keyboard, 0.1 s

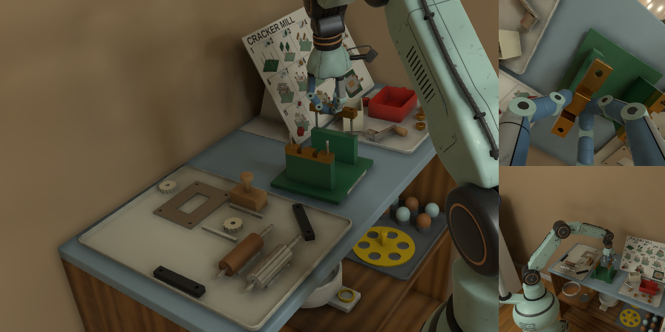R 135 559 1155, 5 100 7, -55 9 -83, 13, tips 0 -21 147, 6 10 143, -6 10 143. Base. Camera 713, -5 52 86, 100 9 0

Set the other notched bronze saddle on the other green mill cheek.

> f2 x13
